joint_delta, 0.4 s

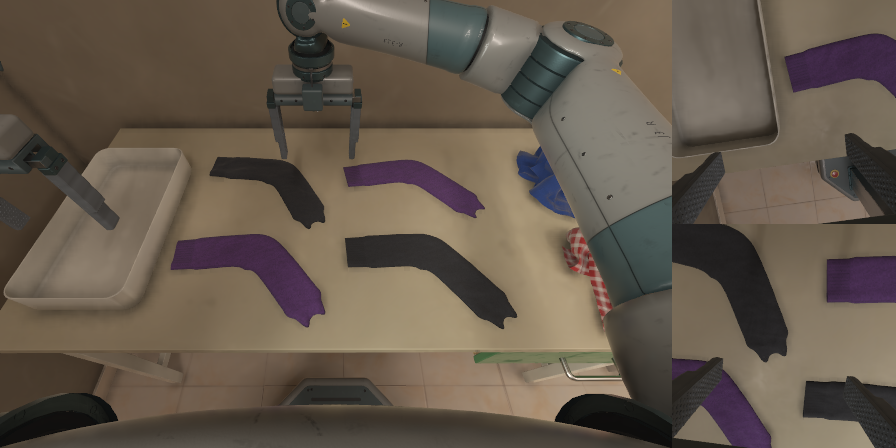R joints 89 10 -81 89 -91 99 -101, 596 40 1014, 0 0 -100, 0 -100 0, 128. L joints -10 112 16 134 -71 78 -133, 384 413 1066, 0 0 -100, 0 -100 0, 128. Torso joints 709. Base. Head 0 55. Camera 128 3 1423, 57 0 -82, 0 -100 0

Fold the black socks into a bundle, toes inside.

L529469477479489512494500 B500500500 E501500
